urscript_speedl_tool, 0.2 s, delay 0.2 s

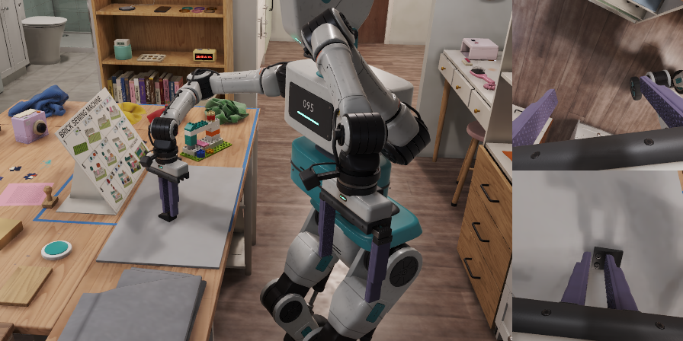R -248 820 1352, 0 100 0, -78 0 62, 21. L 163 574 748, 0 100 0, -45 0 89, 128. Base. Camera 861, 0 45 89, 100 -1 0

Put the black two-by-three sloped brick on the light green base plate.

speedl(in_tool([0.000, 0.000, 0.000, 0.00, 0.00, 0.00]), a=5) # right
rq_move(254) # right
speedl(in_tool([0.000, 0.000, 0.000, 0.00, 0.00, 0.00]), a=5) # left
rq_move(0) # left
set_base([0.000, 0.000, 0.00])
